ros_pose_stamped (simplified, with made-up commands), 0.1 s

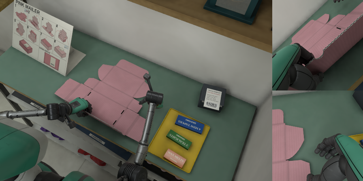R 632 -214 74, -5 55 -83, 74 -54 -40, 50, tips 15 14 125, 21 79 126, 4 80 126, -12 80 122, -27 82 109. L 468 36 37, 16 -12 -98, -92 35 -19, 0, tips 16 -40 121, 19 -54 124, 4 -51 124, -12 -51 122, -28 -52 109. Base. Camera 2 -426 1208, 50 21 -84, 40 -91 1
right_pose: {position: {x: 0.6323, y: -0.2142, z: 0.0737}, orientation: {x: -0.873, y: -0.392, z: -0.096, w: 0.274}}
right_gripper: {position: 0.0501}
right_thumb: {thumb_x: 0.0149, thumb_y: 0.0141, thumb_z: 0.1247}
right_index: {index_x: 0.0210, index_y: 0.0789, index_z: 0.1258}
right_middle: {middle_x: 0.0040, middle_y: 0.0796, middle_z: 0.1256}
right_ring: {ring_x: -0.0124, ring_y: 0.0799, ring_z: 0.1217}
right_little: {little_x: -0.0275, little_y: 0.0821, little_z: 0.1093}
left_pose: {position: {x: 0.4677, y: 0.0357, z: 0.0366}, orientation: {x: -0.561, y: 0.822, z: -0.095, w: 0.030}}
left_gripper: {position: 0.0000}
left_thumb: {thumb_x: 0.0157, thumb_y: -0.0401, thumb_z: 0.1207}
left_index: {index_x: 0.0188, index_y: -0.0541, index_z: 0.1239}
left_middle: {middle_x: 0.0037, middle_y: -0.0510, middle_z: 0.1239}
left_ring: {ring_x: -0.0124, ring_y: -0.0505, ring_z: 0.1221}
left_little: {little_x: -0.0278, little_y: -0.0525, little_z: 0.1093}
base: {forward: 0.0000, left: 0.0000, turn_left: 0.000}

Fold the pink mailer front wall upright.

right_pose: {position: {x: 0.6377, y: -0.2148, z: 0.0712}, orientation: {x: -0.883, y: -0.327, z: -0.110, w: 0.318}}
right_thumb: {thumb_x: 0.0150, thumb_y: 0.0142, thumb_z: 0.1247}
right_index: {index_x: 0.0210, index_y: 0.0793, index_z: 0.1260}
right_middle: {middle_x: 0.0040, middle_y: 0.0800, middle_z: 0.1259}
right_ring: {ring_x: -0.0124, ring_y: 0.0795, ring_z: 0.1217}
right_little: {little_x: -0.0274, little_y: 0.0815, little_z: 0.1094}
left_pose: {position: {x: 0.4584, y: 0.0387, z: 0.0533}, orientation: {x: -0.562, y: 0.819, z: -0.112, w: 0.011}}
left_thumb: {thumb_x: 0.0180, thumb_y: -0.0613, thumb_z: 0.1115}
left_index: {index_x: 0.0198, index_y: -0.0351, index_z: 0.1159}
left_middle: {middle_x: 0.0049, middle_y: -0.0413, middle_z: 0.1206}
left_ring: {ring_x: -0.0124, ring_y: -0.0465, ring_z: 0.1211}
left_little: {little_x: -0.0278, little_y: -0.0485, little_z: 0.1093}
base: {forward: 0.0001, left: 0.0000, turn_left: 0.000}
